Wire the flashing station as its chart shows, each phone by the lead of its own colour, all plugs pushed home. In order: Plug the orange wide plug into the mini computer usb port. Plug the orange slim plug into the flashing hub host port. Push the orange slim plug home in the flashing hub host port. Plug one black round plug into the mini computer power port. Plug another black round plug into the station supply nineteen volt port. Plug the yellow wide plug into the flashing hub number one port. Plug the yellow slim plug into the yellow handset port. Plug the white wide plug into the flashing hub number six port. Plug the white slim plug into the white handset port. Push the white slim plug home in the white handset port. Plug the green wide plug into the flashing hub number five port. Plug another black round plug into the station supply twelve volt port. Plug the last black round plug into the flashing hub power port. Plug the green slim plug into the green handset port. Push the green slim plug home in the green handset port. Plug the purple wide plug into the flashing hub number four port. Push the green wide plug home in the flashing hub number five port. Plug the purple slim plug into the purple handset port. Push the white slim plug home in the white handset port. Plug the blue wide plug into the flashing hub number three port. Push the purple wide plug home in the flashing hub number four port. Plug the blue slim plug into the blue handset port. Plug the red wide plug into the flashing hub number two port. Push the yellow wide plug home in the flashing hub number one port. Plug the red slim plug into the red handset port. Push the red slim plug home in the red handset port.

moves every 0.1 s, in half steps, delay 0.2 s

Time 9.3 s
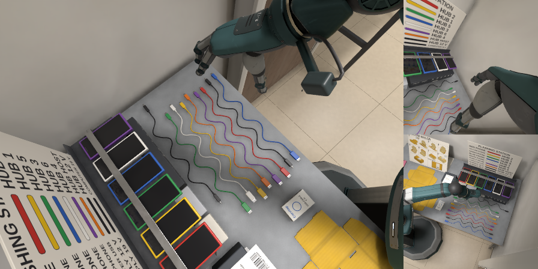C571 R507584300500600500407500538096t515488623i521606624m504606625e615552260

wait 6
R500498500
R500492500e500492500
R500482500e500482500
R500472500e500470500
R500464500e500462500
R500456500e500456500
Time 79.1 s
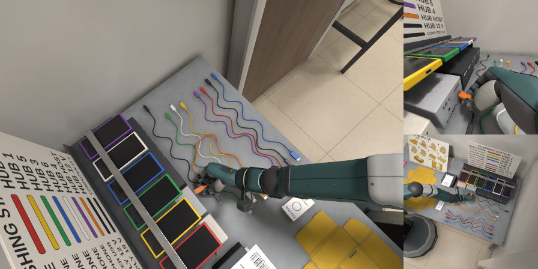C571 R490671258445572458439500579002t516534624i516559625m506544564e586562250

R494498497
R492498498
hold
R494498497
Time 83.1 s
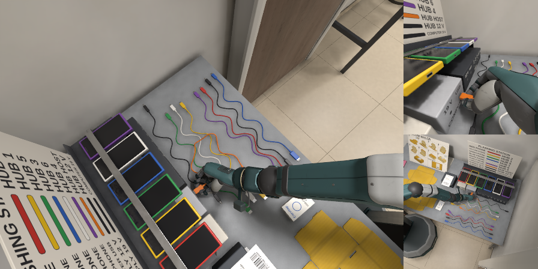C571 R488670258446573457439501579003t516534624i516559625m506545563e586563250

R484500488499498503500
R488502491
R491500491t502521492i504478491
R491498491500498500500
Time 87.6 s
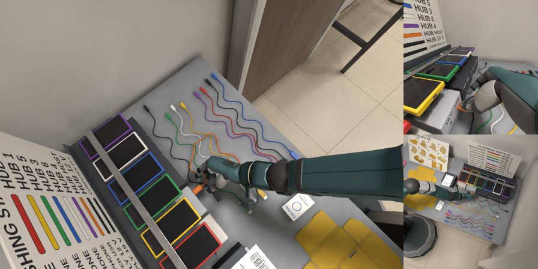C571 R491657260445572458440500580012t515527625i515567626m506543573e587548251

Rt500472496
Rt500485496i501511497
Rt500494498
hold
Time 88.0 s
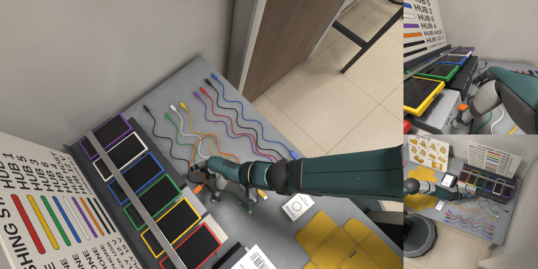C571 R491657260445572458440500580067t515491624i515604624m506543574e587548251

hold
R516492509512492493500t500506501i500495501
R536484519526484486500t500516501i500483499
R548486526535476481500t500517498i500483498
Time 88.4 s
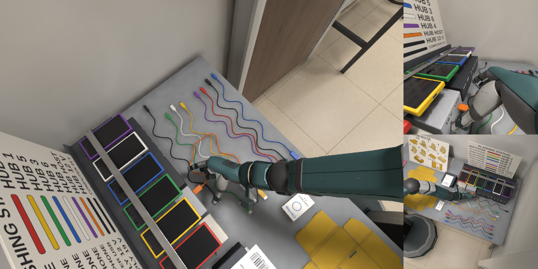C571 R491657260445573458440500580071t515488623i515605624m506543575e587548251

R552496528538472477500t500514494i500486492
R554500527539470476500t501512487i501487484
R554498527537468475500t501510485i501489486
R554498527537468475500t501512488i501490491
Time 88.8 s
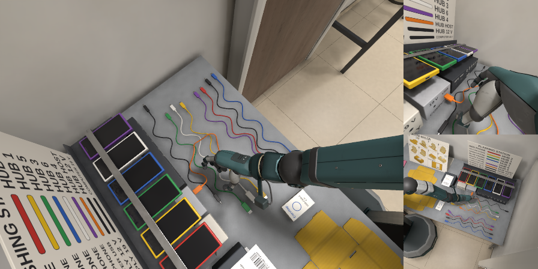C571 R501656265462588471426491567042t515507620i515585620m506543575e590540254

R554504527534466475500t501512493i501491497
R554524527534464475500t501510497i501489499
R555546529532464475500t501510499i501495500
R555574529532464475500i501496500
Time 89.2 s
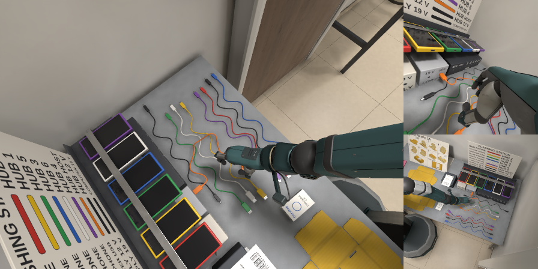C571 R513657272484598488411491545021t517521607i517571608m506543575e592533256

R551586527528464476500t499498500i500498499m500500499
R533562518518476483500t500496500i500498500m500501500
R514524508t500499500
Rt501503500
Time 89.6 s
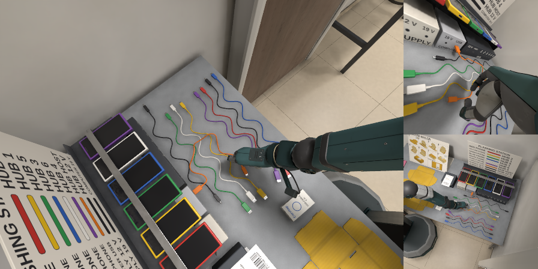C571 R525671278501600507402500520013t517527606i518566607m506543574e591539260

hold
Rt500503499i501496499m500500499
Rt500501500i500499500m500499500
R500500500t500503499i500497499m500499499
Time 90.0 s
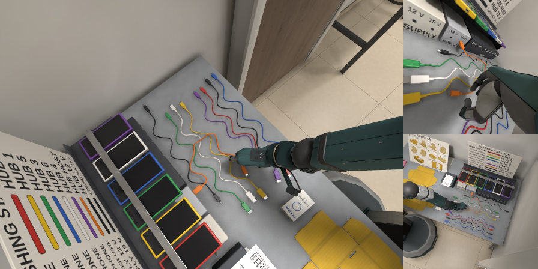C571 R525672278502600508402500519012t517528606i517565608m506544574e591541260

Rt500500501i499502500m500500501
hold
hold
R500504496513484502500
R499508489525466504500
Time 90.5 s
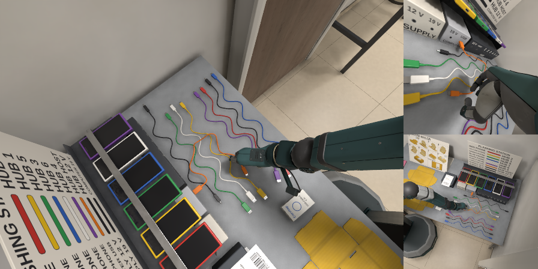C571 R525673278502600508402500519010t517529607i518565607m506544575e591541260

R499512487531458503500
R499514487533458502500
R499514487534460504500
R497512486534460504500
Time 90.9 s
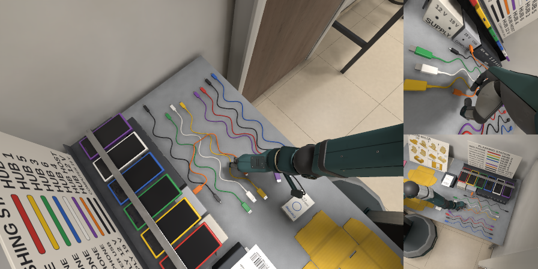C571 R525674277497597523400497500011t517529607i517565607m506544575e590542259

R498512488531466503500
R500516491526472502500
R502518495514484501500
R498518496
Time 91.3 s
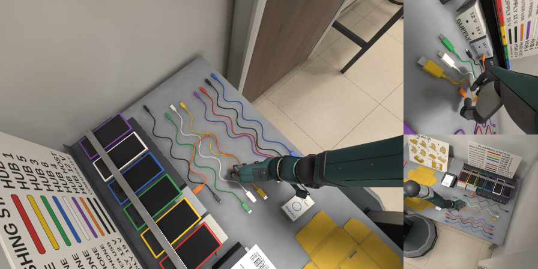C571 R524677275485588544405499470011t517529607i517565607m506544575e589546256

R499518498
R500516500t500505500i500495501
R500510500
hold
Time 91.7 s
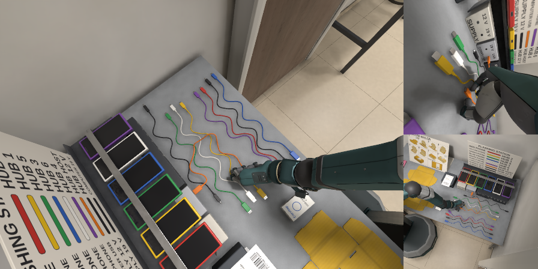C571 R524680275483586547406500466010t517529607i517565607m506544575e588550256

Ri501495500
Ri501495500
R505506502t500501500i501495500
Rt500502500i500494500
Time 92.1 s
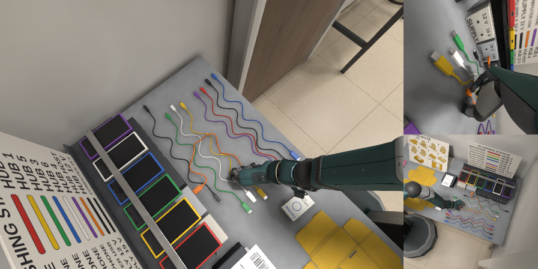C571 R523680275482586547406500466004t517534607i518562608m506544575e588550256

Rt500503500i500494500
Rt500500499i500498499m500500499
Rt501501498i501497498m500500497
hold
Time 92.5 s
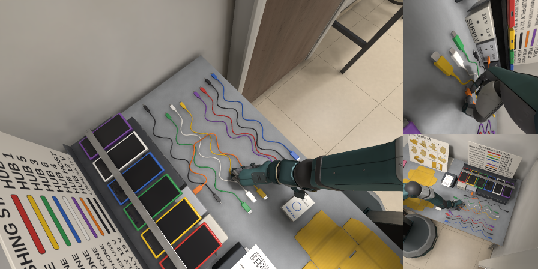C571 R523680275482586547406499466002t517534607i518559609m506544575e588550256

Rt501503498i501496498m500500497
Rt500503499m500500497
Rm500500497
Rm500500497
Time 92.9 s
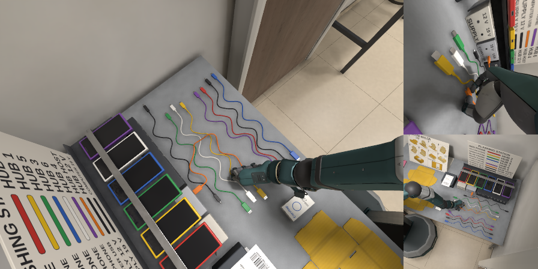C571 R523680275482586547406500466002t518534606i519559607m506544571e588550256

R504506500497502499500m500500497
R505504504484516495500m500500497
R504504507470530491500
R501502511463540491500
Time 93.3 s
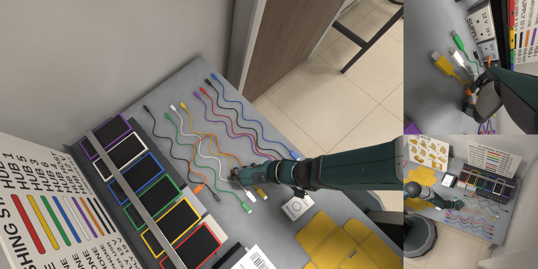C571 R523680275483587546406499467002t518535606i518559607m507544568e588550256

R501502511462542493500
R500502512464544497500
R500502512465546499500
R498502513467546502500t500502499
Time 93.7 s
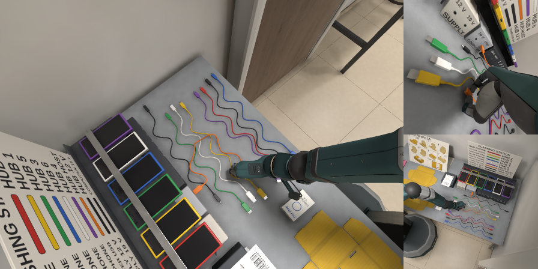C571 R524681275498597526400499494002t517535606i519559607m507544566e589549258

R498502513469546506500i500497499
R498502513468546508500
R498500513469546510500
R498502513470546512500i500498500
